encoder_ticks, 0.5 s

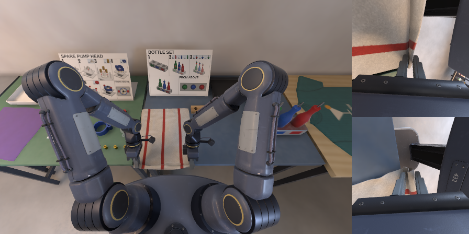R joints -10 53 9 120 -22 45 -47, 244 -78 22, -51 0 -86, -86 0 51, 20. L joints 2 45 -3 124 -25 45 -65, 249 196 19, -50 0 -86, -86 0 50, 11. Torso joints 571. Base. Head 0 55. Camera 44 0 734, 57 0 -82, 0 -100 0
1940,2656,2153,3409,1803,2561,1517,20,2065,2560,2019,3454,1764,2558,1306,11,571,0,0,2048,2047,2674

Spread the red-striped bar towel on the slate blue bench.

1941,2659,2150,3405,1800,2558,1517,42,2065,2561,2020,3450,1763,2557,1305,42,569,0,0,2048,2049,2674
